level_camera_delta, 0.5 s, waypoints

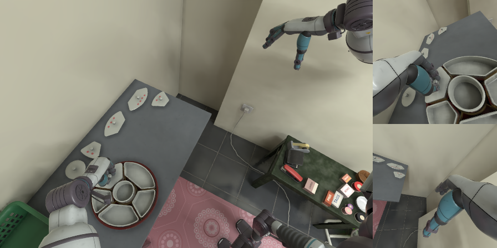R 396 490 587, 0 100 0, -64 0 77, 119, tips 21 -14 152, 30 130 154, 6 130 155. L -266 828 203, 3 100 2, -1 2 -100, 6, tips 21 -43 153, 34 -69 156, 9 -69 154. Base. Camera 898, 6 87 48, 100 -7 0

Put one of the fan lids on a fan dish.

R500500500t500500500 L500502500500500500504t500502500i500498500m500498500 B500500500
